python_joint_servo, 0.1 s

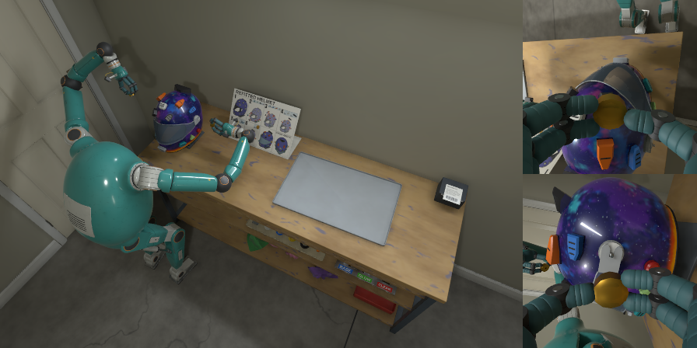R joints 59 60 -17 73 -33 80 -92, 557 -209 1004, 0 100 -5, 23 -5 -97, 21, tips 0 -20 129, 12 17 130, -12 18 131. L joints 127 76 -54 98 -42 100 157, 394 137 1200, -13 -45 -88, 1 89 -46, 21, tips 0 21 129, 12 -18 131, -12 -16 131. Torso joints 404. Base. Camera -412 -1145 2211, 52 34 -79, 50 -87 -5
right.servo_j([1.037, 1.050, -0.297, 1.281, -0.576, 1.396, -1.612])
right.gripper.move(0.021)
right.move_thumb(0.000, -0.020, 0.129)
right.move_index(0.012, 0.017, 0.130)
right.move_middle(-0.012, 0.018, 0.131)
left.servo_j([2.213, 1.328, -0.948, 1.707, -0.735, 1.742, 2.737])
left.gripper.move(0.021)
left.move_thumb(0.000, 0.021, 0.129)
left.move_index(0.012, -0.018, 0.131)
left.move_middle(-0.012, -0.016, 0.131)
torso.move(0.404)
base.move(0.000, 0.000, 0.000)

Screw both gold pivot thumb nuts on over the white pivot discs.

right.servo_j([1.036, 1.050, -0.297, 1.278, -0.575, 1.398, -1.613])
right.gripper.move(0.006)
right.move_thumb(0.000, 0.000, 0.117)
right.move_index(0.012, -0.002, 0.119)
right.move_middle(-0.012, -0.002, 0.118)
left.servo_j([2.215, 1.324, -0.949, 1.706, -0.736, 1.742, 2.740])
left.gripper.move(0.006)
left.move_thumb(0.000, 0.000, 0.116)
left.move_index(0.012, 0.002, 0.119)
left.move_middle(-0.012, 0.003, 0.119)
base.move(-0.002, 0.009, 0.011)
